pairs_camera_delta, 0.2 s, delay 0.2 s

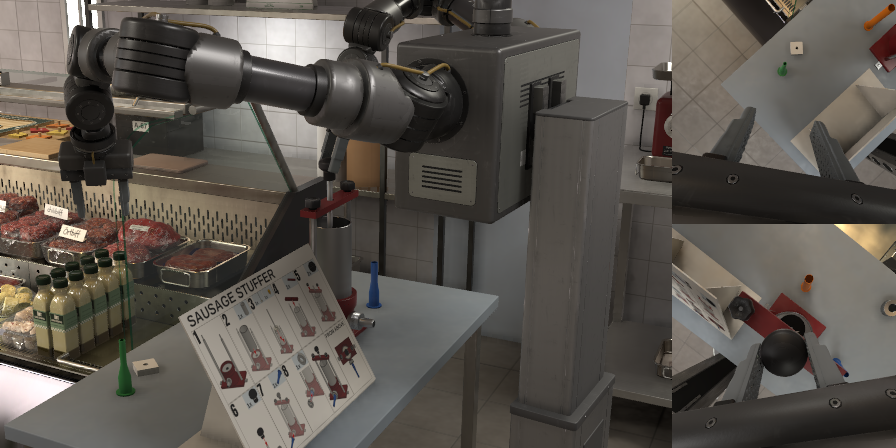R -14 -124 1942, -28 95 17, -39 -27 88, 44. L -386 -27 1554, -5 78 62, 99 -4 13, 60. Base. Camera 842, 0 -96 -29

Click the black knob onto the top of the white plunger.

R: position x=+0 y=+18 z=+6 grip=-10 | L: position x=+0 y=+0 z=+0 | base forward=+0 left=+0 turn_left=+0.0
